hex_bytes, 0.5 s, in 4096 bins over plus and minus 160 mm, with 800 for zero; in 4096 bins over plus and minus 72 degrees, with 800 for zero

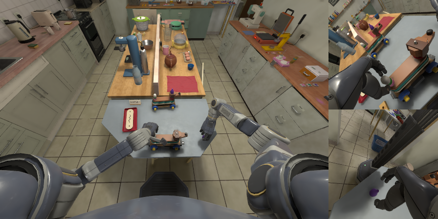R 295 730 304, 0 100 0, -42 0 -91, 57, tips 15 11 124, 24 83 126, 6 83 126, -10 41 66, -21 39 60. L -63 634 263, 2 100 0, -23 0 -97, 33, tips 15 -23 124, 24 -71 125, 7 -71 125, -10 -40 66, -21 -39 59. Base. Head 0 54. Camera 794, 0 81 58, 100 0 0

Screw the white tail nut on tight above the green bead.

80E7FA80580080080068980080080080080080080080080080080080080080080080A7FA7EE8098013B4A81800800800800800800800800800800800800800800800800800800800800
